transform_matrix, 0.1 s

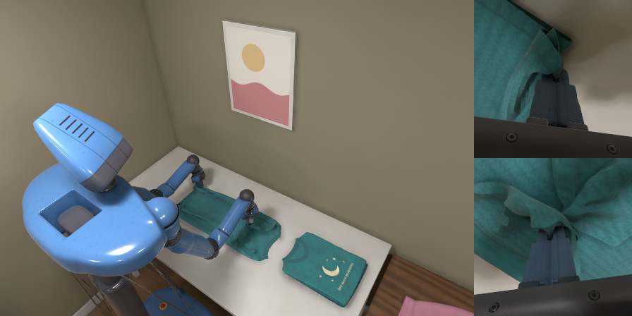R 580 -228 853, 8 0 -100, -82 57 -6, 3. L 655 220 836, 9 0 -100, 91 40 8, 4. Base. Camera -323 -958 2286, 58 50 -64, 60 -79 -8
right matrix: -0.568 -0.819 0.075 0.580 -0.822 0.570 0.003 -0.228 -0.045 -0.060 -0.997 0.853; gripper: 0.003
left matrix: -0.399 0.913 0.089 0.655 0.916 0.401 -0.004 0.220 -0.039 0.080 -0.996 0.836; gripper: 0.004
base: 0.000 0.000 0.000

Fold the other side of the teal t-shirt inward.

right matrix: -0.467 -0.882 0.062 0.572 -0.884 0.468 -0.002 -0.228 -0.027 -0.056 -0.998 0.849; gripper: 0.000
left matrix: -0.250 0.966 0.065 0.647 0.968 0.251 -0.004 0.220 -0.020 0.062 -0.998 0.834; gripper: 0.000
